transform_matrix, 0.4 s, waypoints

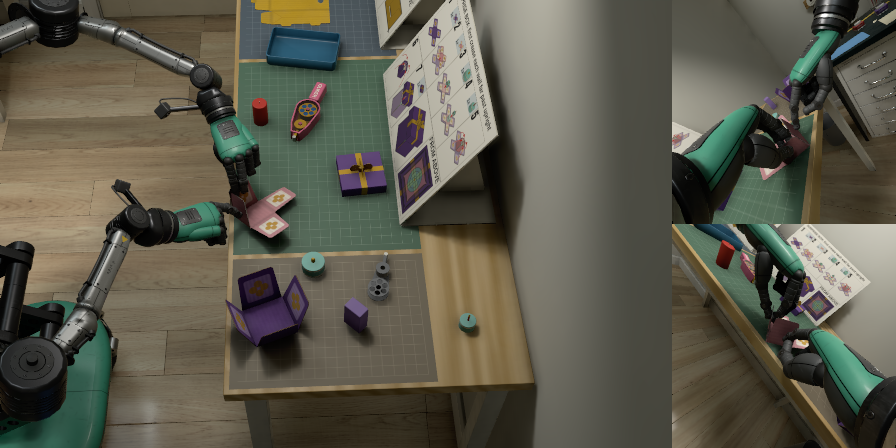R 554 45 823, 23 12 -97, 86 43 26, 0, tips 33 78 95, 28 109 122, 5 40 64, -10 38 59, -22 38 55. L 602 140 850, 16 -39 -91, -34 84 -42, 0, tips 16 -41 124, 24 -54 125, 7 -50 124, -10 -43 56, -22 -42 51. Base. Camera 719 -888 2154, 4 58 -81, 100 -6 1
right matrix: -0.451 0.863 0.228 0.554 0.893 0.434 0.120 0.045 0.004 0.257 -0.966 0.823; gripper: 0.000; thumb: 0.033 0.078 0.095; index: 0.028 0.109 0.122; middle: 0.005 0.040 0.064; ring: -0.010 0.038 0.059; little: -0.022 0.038 0.055
left matrix: -0.926 -0.342 0.162 0.602 -0.378 0.840 -0.389 0.140 -0.003 -0.422 -0.907 0.850; gripper: 0.000; thumb: 0.016 -0.041 0.124; index: 0.024 -0.054 0.125; middle: 0.007 -0.050 0.124; ring: -0.010 -0.043 0.056; little: -0.022 -0.042 0.051
base: 0.000 0.000 0.000

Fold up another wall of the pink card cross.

right matrix: -0.503 0.860 0.088 0.580 0.864 0.499 0.064 0.056 0.011 0.108 -0.994 0.812; index: 0.029 0.111 0.120; middle: 0.005 0.040 0.063
left matrix: -0.923 -0.347 0.164 0.601 -0.384 0.838 -0.388 0.139 -0.003 -0.422 -0.907 0.850; thumb: 0.015 -0.057 0.118; index: 0.021 -0.045 0.122; middle: 0.005 -0.044 0.121; ring: -0.011 -0.043 0.056; little: -0.021 -0.042 0.051
